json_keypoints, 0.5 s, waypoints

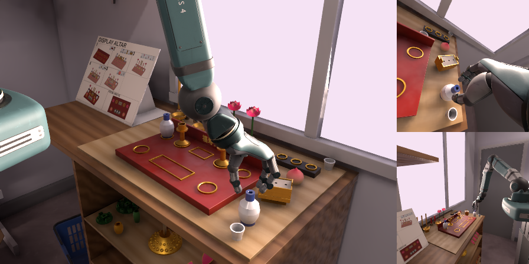R 387 -361 105, 0 0 -100, 65 -76 0, 35, tips 15 22 124, 23 71 125, 6 72 125. Base. Camera -196 -553 509, 80 43 -42, 48 -88 1
{"arm": {"points": [387.1, -361.3, 225.1, 369.2, -340.3, 105.2, 404.6, -381.9, 105.1], "thumb": [15.2, 21.9, 124.1], "index": [23.3, 71.4, 124.9], "middle": [6.5, 71.8, 124.9]}, "base": [0.0, 0.0, 0.000]}

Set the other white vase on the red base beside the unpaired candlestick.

{"arm": {"points": [388.0, -362.5, 208.5, 372.6, -344.7, 88.5, 402.9, -380.5, 88.5], "thumb": [15.4, 27.0, 124.1], "index": [23.4, 67.9, 124.9], "middle": [6.5, 68.0, 124.9]}}
